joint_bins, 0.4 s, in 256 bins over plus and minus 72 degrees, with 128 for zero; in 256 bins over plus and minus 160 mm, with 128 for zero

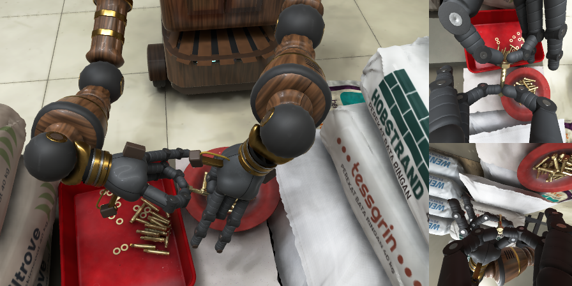R joints 52 11 67 -107 105 4, 688 -130 366, 5 88 -47, -94 -12 -32, 7, tips 0 -14 129, 23 83 143, 0 11 130, -23 86 142. L joints 75 -19 31 25 -104 21, 693 -95 342, -14 -47 -87, -99 11 10, 0, tips 0 11 128, 23 -88 141, 0 -6 129, -23 -88 141. Torso joints 21. Camera 1101 -125 992, -63 6 -77, 11 99 -1

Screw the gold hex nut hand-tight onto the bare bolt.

128 128 128 128 128 208 0 128 128 128 128 125 129 128 128 128 128 128 128 128 128 128 128 128 128 0 128 128 128 128 128 128 128 128 128 128 128 128 128
